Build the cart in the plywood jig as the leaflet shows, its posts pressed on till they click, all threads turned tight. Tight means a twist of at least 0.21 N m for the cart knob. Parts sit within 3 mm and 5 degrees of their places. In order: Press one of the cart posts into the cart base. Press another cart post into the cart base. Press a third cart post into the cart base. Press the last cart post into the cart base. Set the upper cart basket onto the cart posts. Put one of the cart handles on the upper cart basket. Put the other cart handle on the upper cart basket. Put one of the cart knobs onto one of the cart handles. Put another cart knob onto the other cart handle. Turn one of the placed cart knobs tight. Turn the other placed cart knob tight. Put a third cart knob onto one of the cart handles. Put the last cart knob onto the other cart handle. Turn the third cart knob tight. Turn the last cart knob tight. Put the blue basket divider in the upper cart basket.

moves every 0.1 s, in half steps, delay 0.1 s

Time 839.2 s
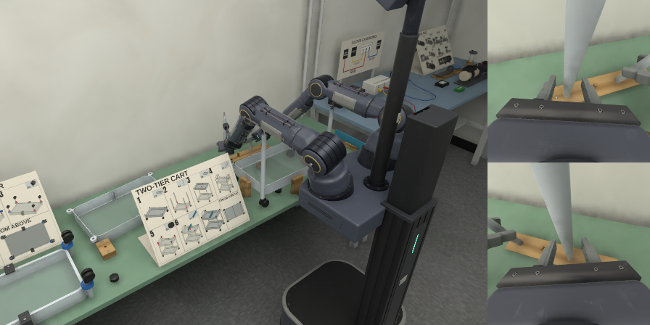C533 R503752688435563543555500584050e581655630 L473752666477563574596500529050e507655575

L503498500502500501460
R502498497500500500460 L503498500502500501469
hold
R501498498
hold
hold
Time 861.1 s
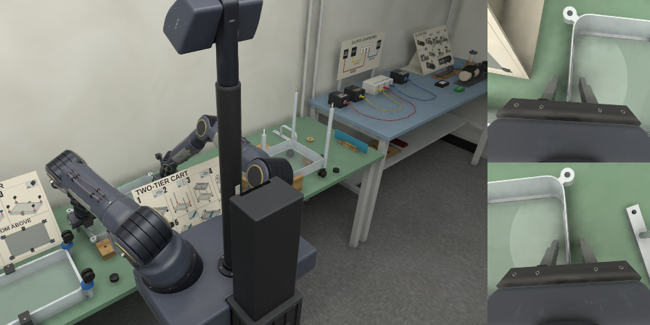C533 R402767600469588535574500567041e468661548 L333766537469589534574500568040e370653471

L501506498
L500504500
hold
hold
hold
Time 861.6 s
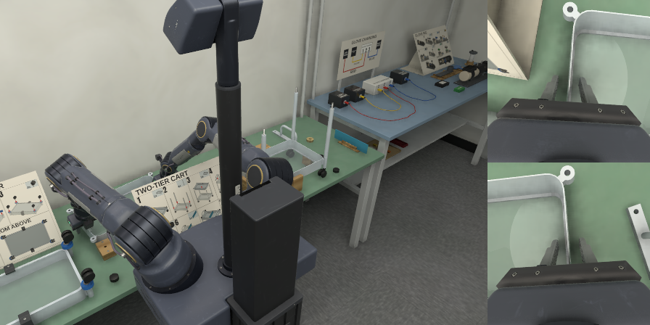C533 R402768600469588535574500567041e468662548 L333768537469589534574500568040e370654472

R502498497499500502460 L502498497502500501460
hold
L503498500
hold
hold
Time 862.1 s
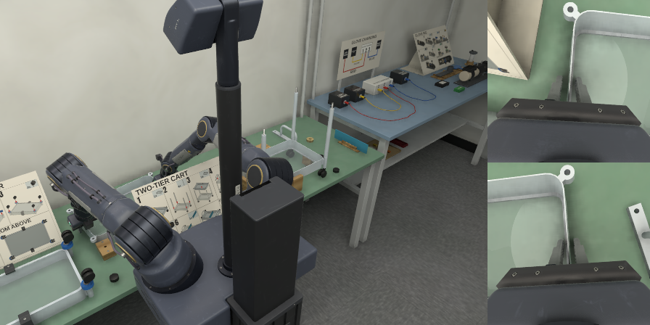C533 R402768600468588534574501567005e469662549 L333768537468588535574500568010e371654472

hold
hold
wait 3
R501492498 L502492497
R501486498 L502486497
R501472498 L501474498
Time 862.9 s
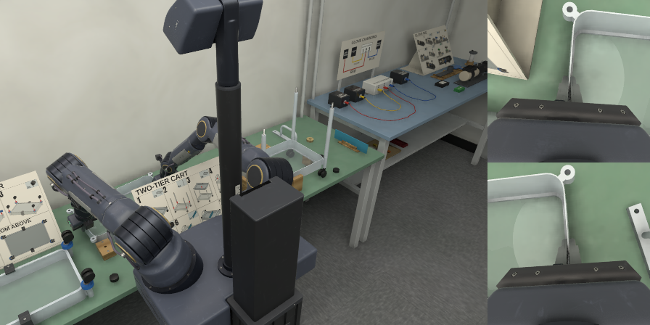C533 R402767600468588534574500568003e469661548 L333767537468588535574500568003e371653472

R501462498e501468496 L501462498
R502448497e498458496 L501448498
R502436497e508450499 L501438498499502502500
R504424495502502501500e516442499 L500426500
R505412494e517436498 L499416502499502502500
